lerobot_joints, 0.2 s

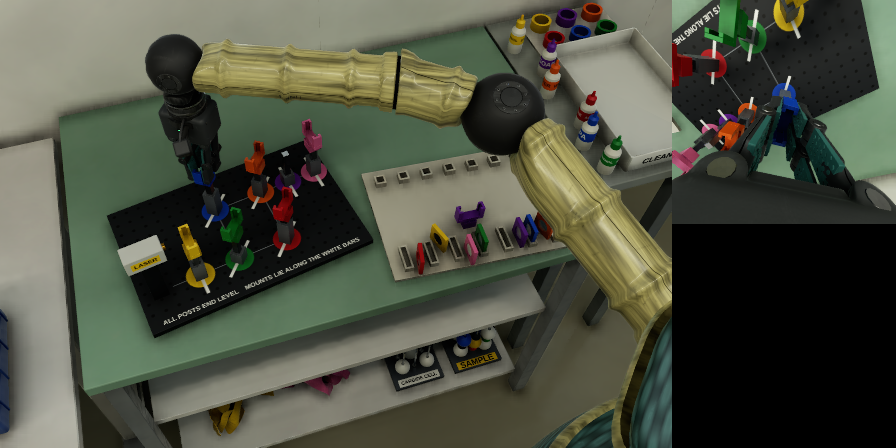R joints 107 0 80 56 109 92 -78, 875 190 948, 1 -1 -100, 73 68 0, 17. Torso joints 462. Camera 82 354 1849, 51 -27 -81, -49 -87 -1
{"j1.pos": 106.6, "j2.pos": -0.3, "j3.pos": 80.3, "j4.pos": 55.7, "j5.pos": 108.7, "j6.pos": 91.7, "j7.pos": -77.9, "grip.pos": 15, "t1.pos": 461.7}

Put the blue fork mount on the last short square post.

{"j1.pos": 106.3, "j2.pos": -0.3, "j3.pos": 80.3, "j4.pos": 55.8, "j5.pos": 108.8, "j6.pos": 91.6, "j7.pos": -77.9, "grip.pos": 10, "t1.pos": 461.7}
